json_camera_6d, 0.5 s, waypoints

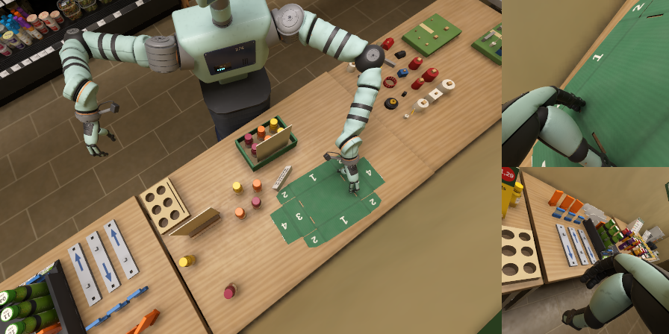R -498 -73 788, 7 32 94, -34 90 -28, 45, tips 13 10 105, 18 68 106, 3 68 105. L 399 59 952, 7 35 93, -42 -84 35, 81, tips 13 11 103, 18 -89 104, 4 -91 105. Base. Camera 956, -6 -32 -95
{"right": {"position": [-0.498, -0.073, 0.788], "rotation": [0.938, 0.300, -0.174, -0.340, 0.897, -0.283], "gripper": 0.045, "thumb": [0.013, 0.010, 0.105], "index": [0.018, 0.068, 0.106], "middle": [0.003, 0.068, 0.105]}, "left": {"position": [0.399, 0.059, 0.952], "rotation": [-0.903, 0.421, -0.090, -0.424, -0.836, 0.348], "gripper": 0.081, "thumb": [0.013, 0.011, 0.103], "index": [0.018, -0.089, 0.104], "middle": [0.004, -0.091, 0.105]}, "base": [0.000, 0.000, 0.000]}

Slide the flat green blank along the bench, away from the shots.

{"right": {"position": [-0.497, -0.072, 0.788], "rotation": [0.938, 0.301, -0.173, -0.340, 0.897, -0.283], "gripper": 0.045, "thumb": [0.013, 0.010, 0.105], "index": [0.018, 0.068, 0.106], "middle": [0.003, 0.068, 0.105]}, "left": {"position": [0.462, 0.015, 0.969], "rotation": [-0.932, 0.356, -0.067, -0.357, -0.868, 0.346], "gripper": 0.074, "thumb": [0.011, 0.007, 0.104], "index": [0.018, -0.089, 0.104], "middle": [0.002, -0.085, 0.106]}, "base": [0.000, 0.000, 0.000]}
